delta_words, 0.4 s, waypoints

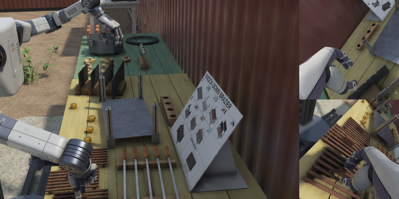R -222 683 881, -1 100 0, -12 0 99, 24, tips 15 27 124, 24 66 125, 6 66 125, -10 40 66, -21 39 59. L -195 439 1745, 0 100 0, -95 0 31, 37, tips 15 -21 125, 24 -73 126, 7 -73 125, -10 -40 66, -21 -40 59. Base. Camera 732, -1 39 92, 100 2 0

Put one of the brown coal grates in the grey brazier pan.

R right 1 down 15 tipaway 0 close 17t500509500i500491500m500491500r500500500l500500500 Lt500500500i500499500m500499500r500500500l500500500 B500500500
